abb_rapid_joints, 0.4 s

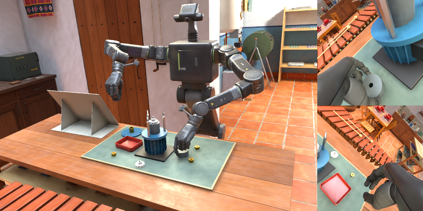R joints 112 51 -109 103 75 -58 50, 534 -219 1114, 0 0 -100, 99 15 0, 11, tips 15 34 124, 24 60 125, 6 60 126, -10 40 66, -21 39 60. L joints 71 39 -93 86 54 -40 46, 553 144 884, -3 -10 -99, -95 31 0, 36, tips 15 -11 124, 15 -78 125, 6 -45 63, -10 -42 56, -22 -42 51. Torso joints 377. Base. Camera 1572 613 1519, -82 -47 -33, -47 88 -7
T_ROB_R: MoveAbsJ [111.7,50.7,-109.3,103.0,75.0,-58.4,49.9], vmax, fine, tool0;
T_ROB_R: g_MoveTo 11.1;
T_ROB_R: Set_thumb [15.0,33.9,124.0];
T_ROB_R: Set_index [23.6,59.6,125.0];
T_ROB_R: Set_middle [6.3,60.4,125.7];
T_ROB_R: Set_ring [-9.6,40.3,66.4];
T_ROB_R: Set_little [-21.0,39.2,60.0];
T_ROB_L: MoveAbsJ [70.5,39.5,-93.3,86.2,53.7,-40.4,45.7], vmax, fine, tool0;
T_ROB_L: g_MoveTo 35.8;
T_ROB_L: Set_thumb [14.9,-10.9,124.4];
T_ROB_L: Set_index [15.3,-78.1,125.4];
T_ROB_L: Set_middle [6.1,-45.3,62.6];
T_ROB_L: Set_ring [-10.0,-42.3,56.1];
T_ROB_L: Set_little [-21.9,-42.2,50.9];
Set_torso [376.8];
Set_base [0.0,0.0,0.0];

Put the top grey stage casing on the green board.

T_ROB_R: MoveAbsJ [111.6,50.7,-109.3,102.9,75.0,-58.3,49.8], vmax, fine, tool0;
T_ROB_R: g_MoveTo 11.7;
T_ROB_R: Set_thumb [15.1,33.3,123.7];
T_ROB_R: Set_index [23.7,59.5,125.0];
T_ROB_R: Set_middle [6.3,60.3,125.7];
T_ROB_R: Set_ring [-9.6,40.3,66.5];
T_ROB_R: Set_little [-21.1,39.1,60.6];
T_ROB_L: MoveAbsJ [70.1,39.0,-94.0,85.3,53.0,-39.4,46.2], vmax, fine, tool0;
T_ROB_L: g_MoveTo 20.7;
T_ROB_L: Set_thumb [16.9,-23.9,123.4];
T_ROB_L: Set_index [15.5,-66.7,123.4];
T_ROB_L: Set_middle [6.1,-44.5,63.1];
T_ROB_L: Set_ring [-10.0,-43.3,56.1];
T_ROB_L: Set_little [-21.5,-42.2,50.8];
Set_base [-0.1,0.2,0.0];
